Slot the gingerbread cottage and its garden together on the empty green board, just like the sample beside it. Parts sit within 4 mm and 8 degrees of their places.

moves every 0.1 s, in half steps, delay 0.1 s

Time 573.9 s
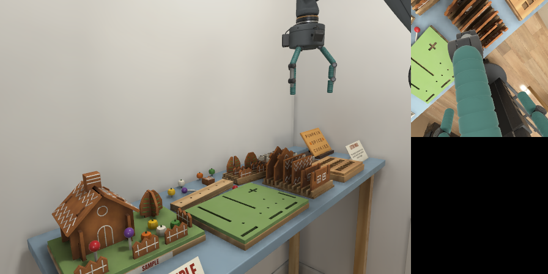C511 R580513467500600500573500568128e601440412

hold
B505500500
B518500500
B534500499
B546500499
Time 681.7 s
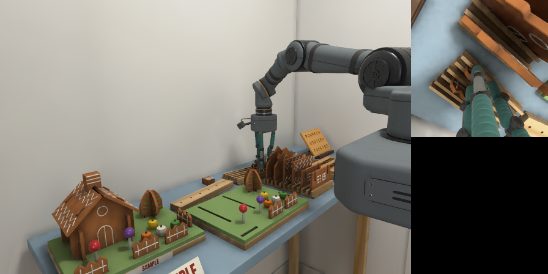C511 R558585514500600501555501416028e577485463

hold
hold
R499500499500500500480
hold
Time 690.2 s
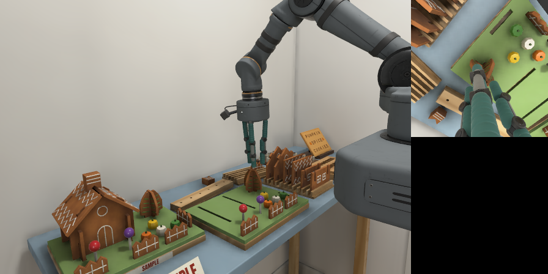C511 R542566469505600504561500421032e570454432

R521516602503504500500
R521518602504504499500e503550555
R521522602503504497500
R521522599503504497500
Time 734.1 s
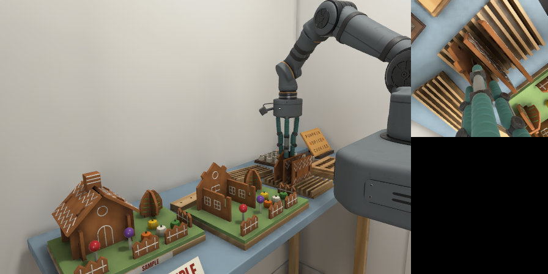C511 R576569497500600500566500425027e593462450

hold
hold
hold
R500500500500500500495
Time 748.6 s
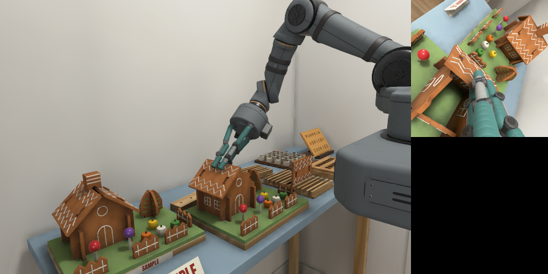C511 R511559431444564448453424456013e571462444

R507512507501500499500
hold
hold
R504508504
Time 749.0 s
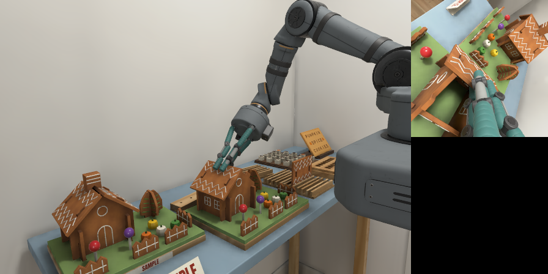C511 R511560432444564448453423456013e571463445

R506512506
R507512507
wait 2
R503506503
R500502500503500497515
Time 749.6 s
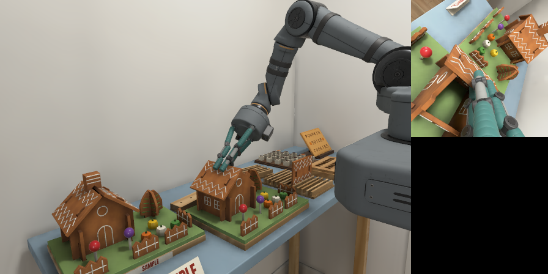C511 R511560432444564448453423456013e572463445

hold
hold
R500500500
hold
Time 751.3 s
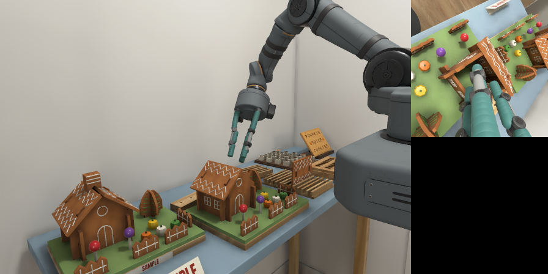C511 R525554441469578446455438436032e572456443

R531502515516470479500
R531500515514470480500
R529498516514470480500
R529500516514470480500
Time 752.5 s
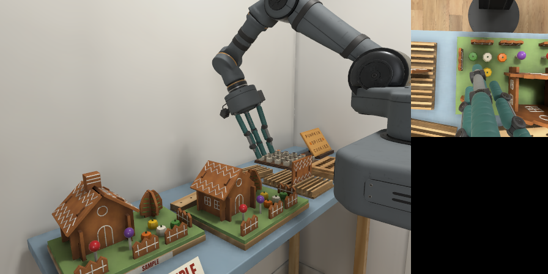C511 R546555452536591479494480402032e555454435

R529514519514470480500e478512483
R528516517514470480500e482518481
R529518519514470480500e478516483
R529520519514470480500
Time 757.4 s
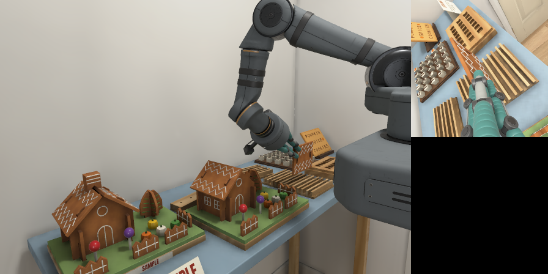C511 R575561473563553557567500426013e545466423

B485500500
R501498499 B470500500
B456500500
B446500500
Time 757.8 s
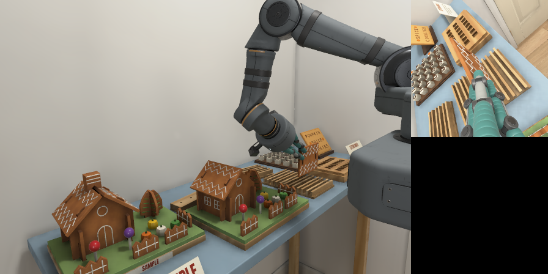C511 R579562469564553556567500425013e549466419

B443500499
B446500499
B453500500
B465500500
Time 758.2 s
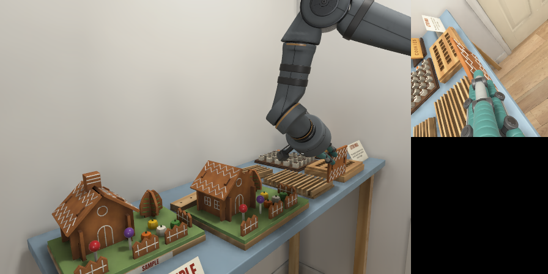C511 R597561450563553557567501426013e565466402

B482500500
hold
hold
hold
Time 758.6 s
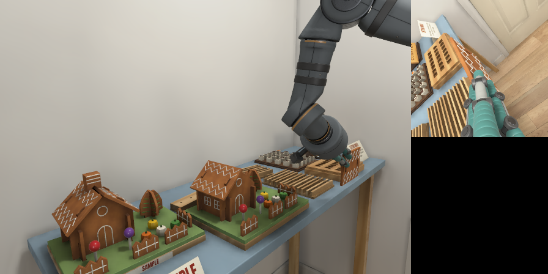C511 R602561444563553557567501426013e572466394

hold
hold
hold
hold
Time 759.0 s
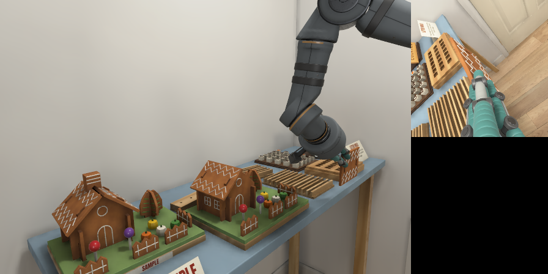C511 R602561445563553557567500426013e571466395

R489500497500494494500
R479498493499486490500
R466494491499476484500
R458494491499472482500
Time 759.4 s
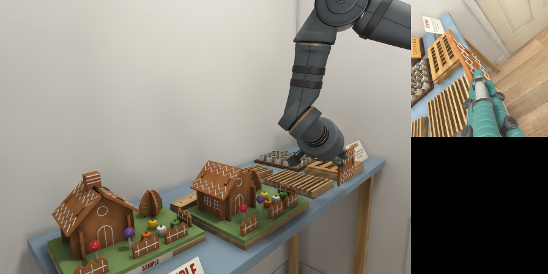C511 R599561444562550561572497430013e569467393

R452494491500470480500
R451494489500470480500
R449494488500470480500
R449494488499470479500
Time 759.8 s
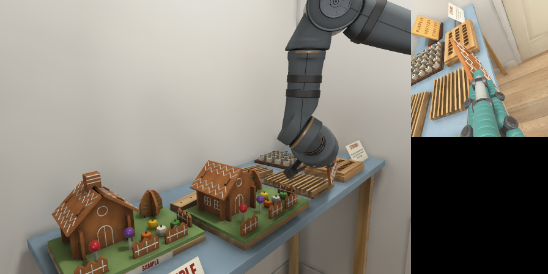C511 R590560442554543572583486446013e561470385

R451494489499470479500
R449494491499468482500
R449494491499468482500
R449494488499470479500
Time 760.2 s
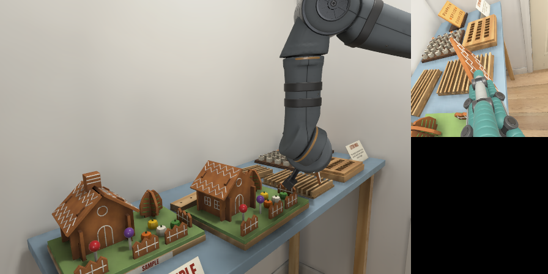C511 R579559440542536583590473466013e555473377

R449496488499470479500
R448496489500470480500
R451494489500470480500
R449494488500468480500
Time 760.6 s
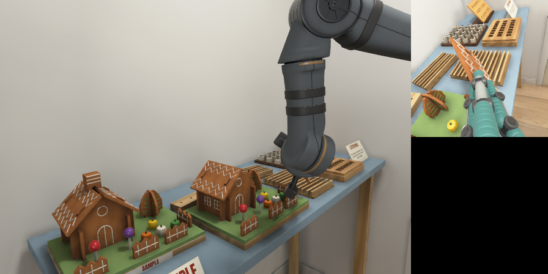C511 R566558437526531592590457489013e551475370

R449496488500468480500
R449496488500470480500
R449496488499470479500
R448494486499470479500
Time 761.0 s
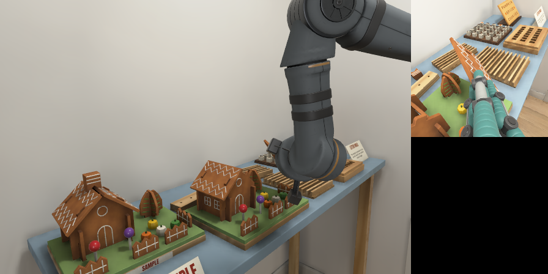C511 R555557435508529595582444510013e549476364

R449494488500470480500
R449496488499470482500
R449496488499468482500
R448496486500468480500
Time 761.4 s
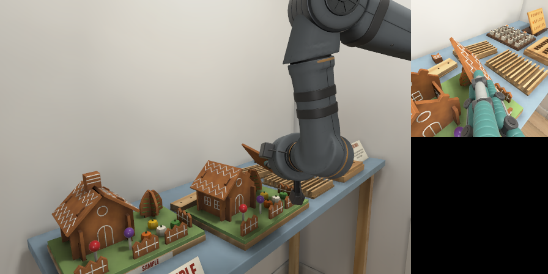C511 R544556432491531595569433528013e549474361

R449496485500470480500
R452500485499472482500
R458506485500478486500
R468512487500486492500
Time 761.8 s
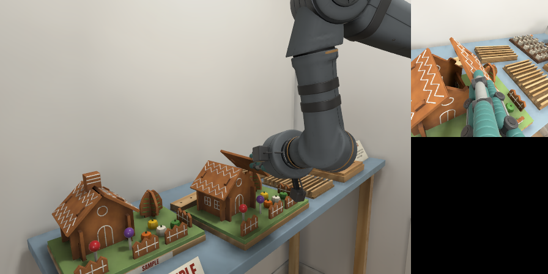C511 R535555429477533591553425541013e550472361

R480510491501492496500
hold
hold
hold
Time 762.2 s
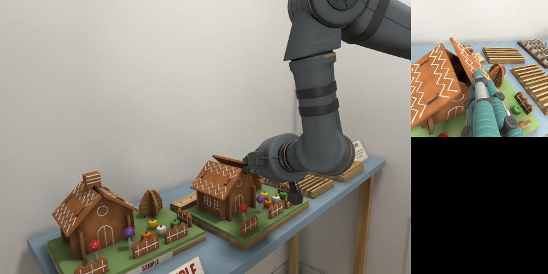C511 R530557427472534590547423544013e549473360

hold
R497504497497500500500
R496510496
R494510494
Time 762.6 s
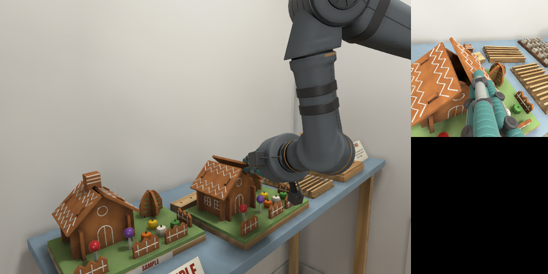C511 R530558427471535589547423544013e549473360

R494510494499498499500
R493508493496496499500
R493510493493494498500
R492512494492494497500
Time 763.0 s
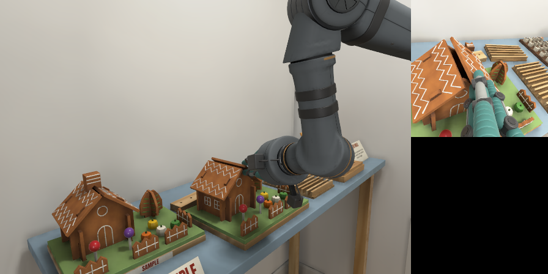C511 R529559426471535589546424545013e548474360

R493512493492496497500
R494510494493496498500
R494510494493494498500
R493510493
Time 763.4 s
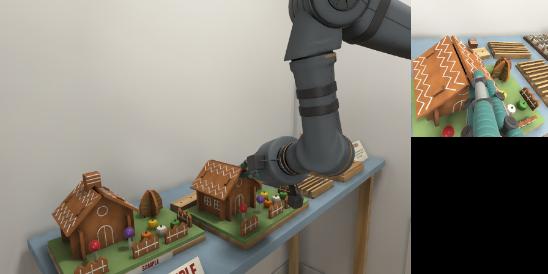C511 R529560425469538587545425548013e549473360

hold
R492512494494496497500
hold
R493510496
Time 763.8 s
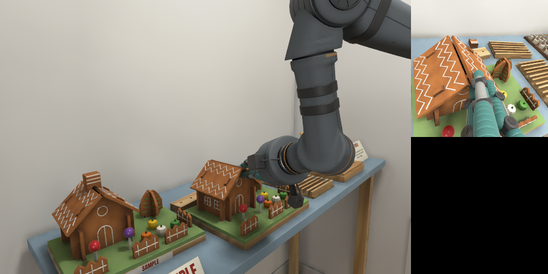C511 R529560425469538587545425549013e549473361

R497506497
R499502499494496497515
R500502500
hold
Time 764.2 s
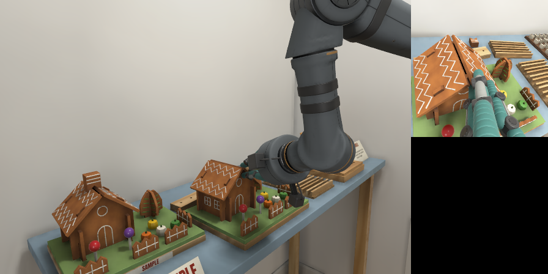C511 R529561425469540586544425550018e549472361

R500500500
hold
hold
R507490479
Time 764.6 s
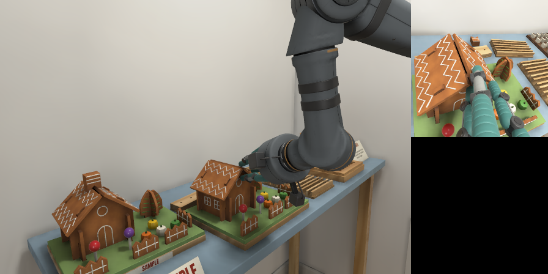C511 R529561425468541586543426551028e550471362

R513474459500500500525
R512442458e540442464
R507416476499502501500e574416493
R503418509493510507500e573418524
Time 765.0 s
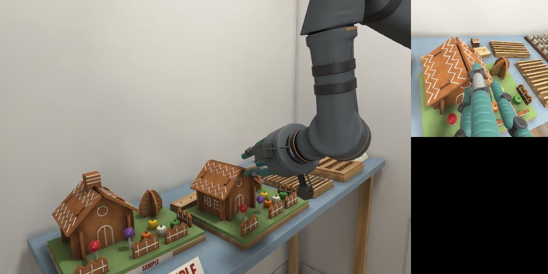C511 R530552418468541585543426552040e554465356

R494434531488516517500
R485466542486522522500
R484494544484524524500
R485508545483524525500
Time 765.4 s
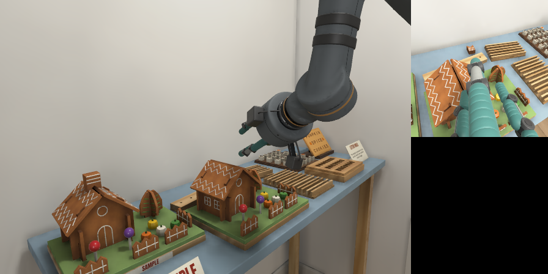C511 R529541424473545585558437552053e566451362

R488512545483522525500
R489512544483522525500
R487512544483522525500
R485514542483522525500
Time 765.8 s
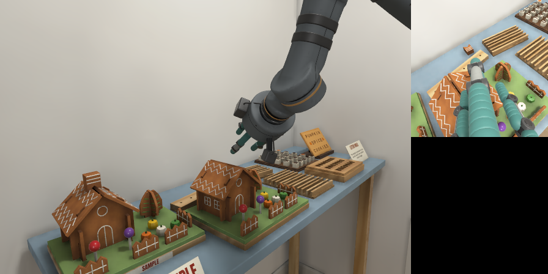C511 R526543434479552583577456547053e567452371

R487514544483524525500
R487512544483522525500
R485512545483522525500
R485514545483522525500
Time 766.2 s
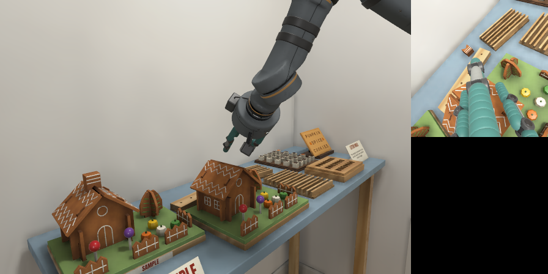C511 R523546444483559579590477536053e567453378

R484516544483522525500
R485518542483522525500
R485518542481522527500
R487522544481522527500
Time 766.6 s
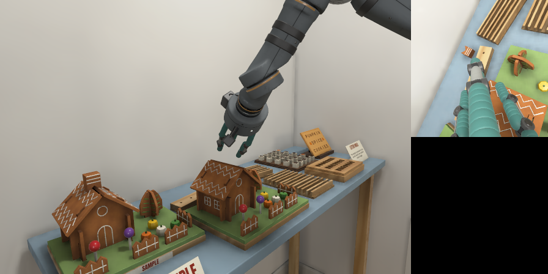C511 R520550453485566573598499521053e567455386

R487524544483522525500
R485526542483522525500
R485528542483524525500
R485530542483524525500
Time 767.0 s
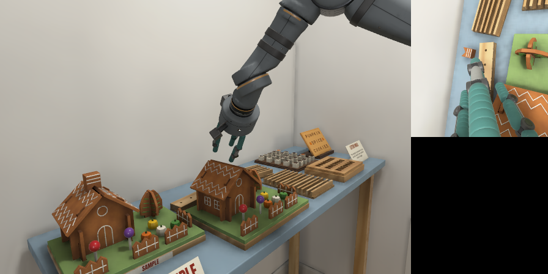C511 R517556462484573567598519503053e567459394

R485532545484522527500
R485534545484522527500
R487534544483522525500
R485534542483522525500
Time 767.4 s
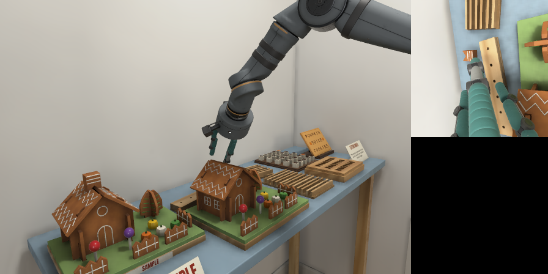C511 R514563472481578560592536482053e565465402

R485536542483522525500
R485536542483524525500
R484534544484524527500
R484534544484522527500
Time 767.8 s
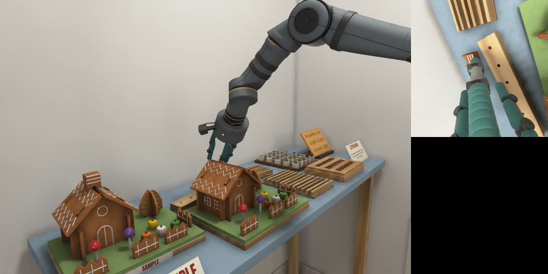C511 R511571481477581553579548461053e563472411

R487534544483522525500
R485534545484522524500
R484532544484522524500
R487528535488518520500
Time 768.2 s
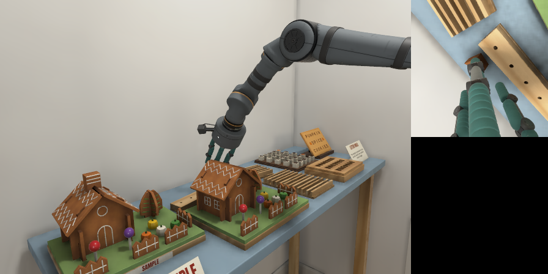C511 R508578490470583548561555443053e561481418

R491524528491512514500
R494516514496506507500
hold
hold
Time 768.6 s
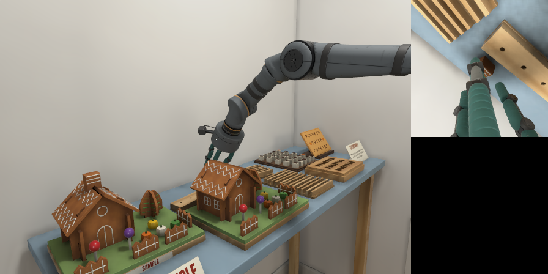C511 R506582495467583545551556435053e562491422

hold
R497506503
R493514507
R490522510
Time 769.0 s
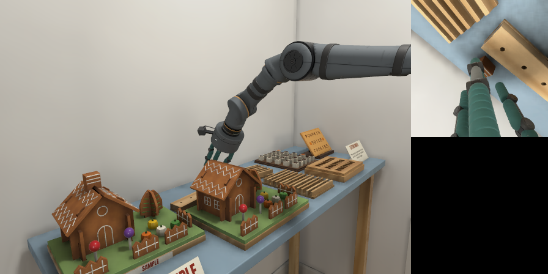C511 R505583496467583545551556435053e562492422

R490526513
R488526514
R491524514
R493514507
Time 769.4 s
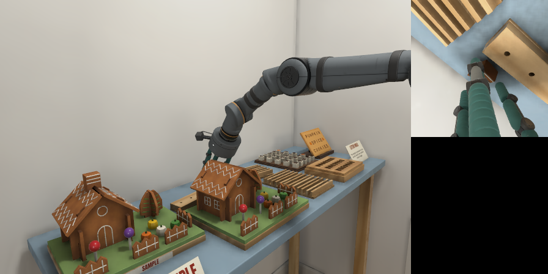C511 R504588498467583545551556435053e561501423

R497504503
hold
R501500501500502500482
R500500500
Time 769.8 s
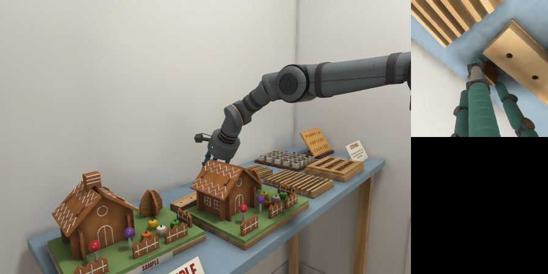C511 R503589499467583545551556435053e560505422

R500500500500500500500
R500500500
hold
hold
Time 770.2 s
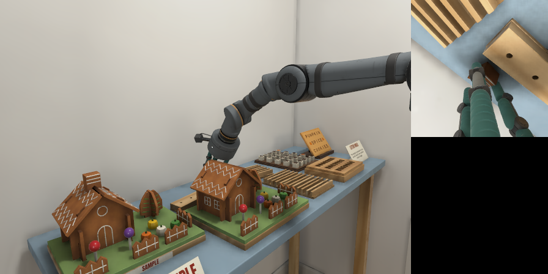C511 R503589499467583545551556435038e560505422

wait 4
R499500501
hold
hold
hold
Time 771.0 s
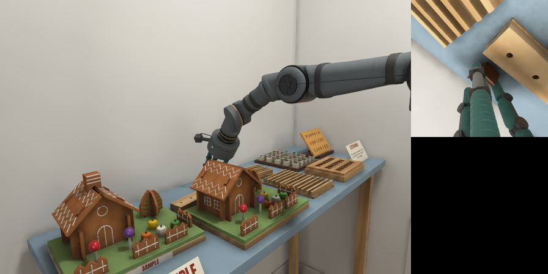C511 R503589499467583545551556435038e560505422

R500476500
R500446500
R500416500
R501400496
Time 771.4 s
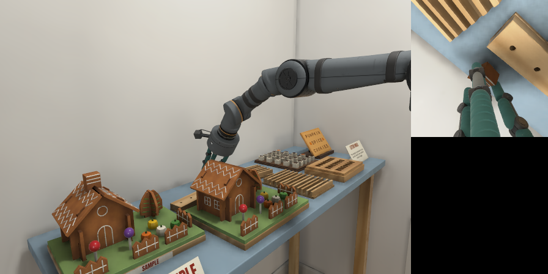C511 R502584499467583546551556435038e560500422

R500394483500496500500
R500400469499492499500
R502418442497486500500
R500436417499480501500
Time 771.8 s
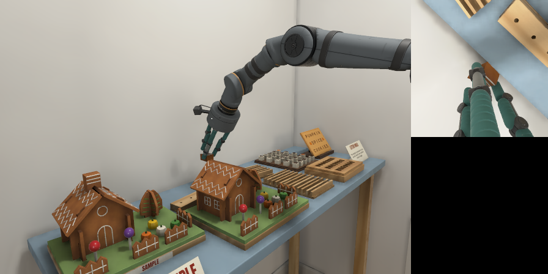C511 R503563496466583545553556437038e563481420

R502452401499476501500
R502462395499474499500e542438457
R500468394499472499500e542448457
R500472391497472500500
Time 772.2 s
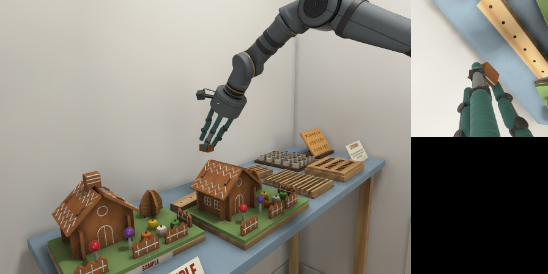C511 R503552479459582540561557444038e571462411

R499478390497472500500
R499484387497472500500
R500494388497472500500
R500504388497470500500
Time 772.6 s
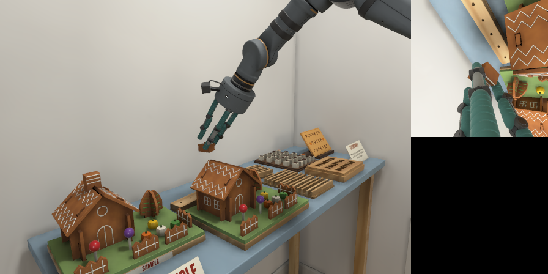C511 R503546456452582531570557458038e578453401

R500514388497470500500
R499522387499470501500
R499530390499472501500
R499538392497472500500
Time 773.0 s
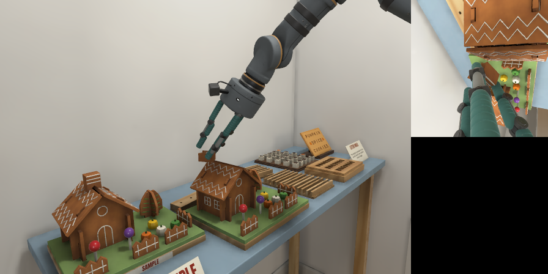C511 R503547433447582520577557473038e584452393

R499544395497472500500
R500548397499474501500
R502550398499474501500
R500554400499474501500
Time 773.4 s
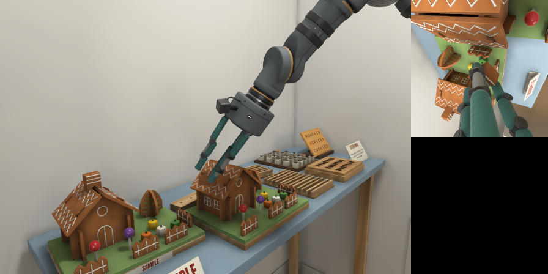C511 R503555411443582509581557488038e588458385

R499564415499478501500
R500578431499482499500
R499588459499488499500
R499592482499494501500e490582493
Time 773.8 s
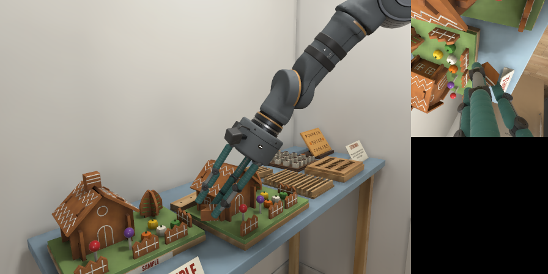C511 R503568391442582500582558502038e588471376

R499578499e494570500
R500558503
R500530503
R501510501
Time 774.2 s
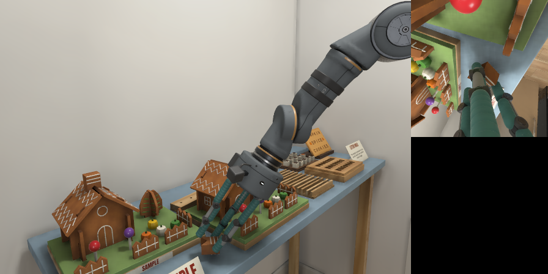C511 R503587387442582497582558505038e586485375

hold
R500500500
hold
hold
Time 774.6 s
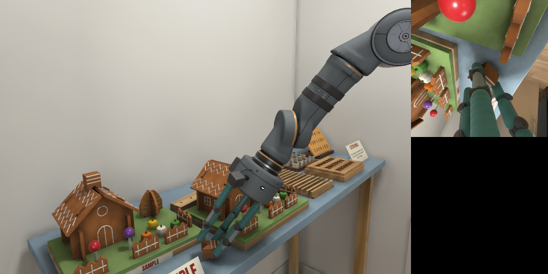C511 R503588387442582497581558505038e586487375

R500506500
R500510500500500500510
R500510500
hold
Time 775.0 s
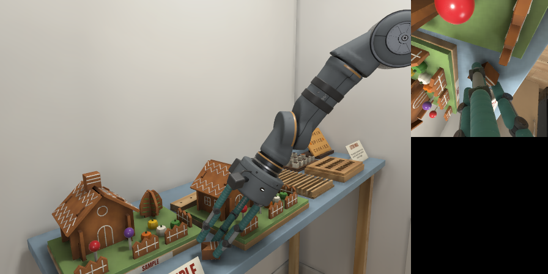C511 R503589387442582497581558505038e586488375

R500500500
hold
hold
hold
R514480500
